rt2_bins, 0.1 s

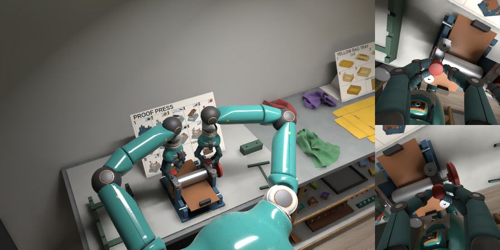R 429 -175 180, 1 -1 -100, -43 -90 0, 18, tips 0 -17 144, 12 19 146, -12 17 145. L 450 -22 180, 0 0 -100, 22 -98 0, 20, tips 0 18 145, 12 -19 146, -12 -19 146. Base. Camera -372 443 1177, 65 -42 -63, -54 -84 0

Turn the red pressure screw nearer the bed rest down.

0 128 128 128 128 128 81 248 128 128 128 128 128 128 128 128 128 128 129 128 126 127 83 245 128 128 128 128 128 128 128 128 128 128 128 128
